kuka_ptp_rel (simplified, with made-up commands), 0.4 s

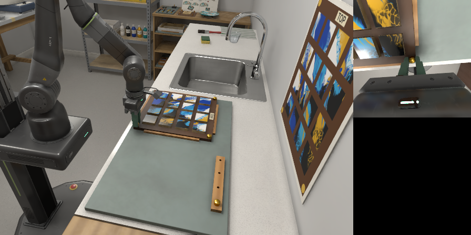R joints -19 25 112 0 44 20, 409 48 48, -1 0 -100, -3 -100 0, 18. Torso joints 487. Base. Camera 676 -714 642, -11 81 -58, 98 17 5

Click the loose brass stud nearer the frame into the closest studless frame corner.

PTP_REL {A1 -0.05, A2 -0.24, A3 0.00, A4 -0.02, A5 0.26, A6 0.06}
GRIP(30.5)
